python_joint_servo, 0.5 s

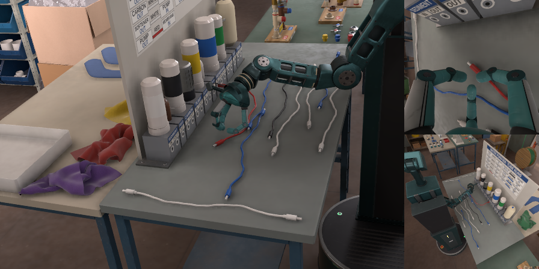R joints 75 23 82 59 -55 122, 360 -504 43, 51 -27 -82, -72 39 -57, 21, tips 0 -19 136, 16 9 137, -16 9 136. Torso joints 661. Base. Camera 1656 18 850, -79 -36 -50, -35 93 -12
arm.servo_j([1.307, 0.409, 1.430, 1.028, -0.963, 2.122])
arm.gripper.move(0.021)
arm.move_thumb(0.000, -0.019, 0.136)
arm.move_index(0.016, 0.009, 0.137)
arm.move_middle(-0.016, 0.009, 0.136)
torso.move(0.661)
base.move(0.000, 0.000, 0.000)

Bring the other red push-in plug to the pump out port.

arm.servo_j([1.279, 0.453, 1.209, 1.122, -0.841, 1.947])
arm.gripper.move(0.020)
arm.move_thumb(0.000, -0.018, 0.137)
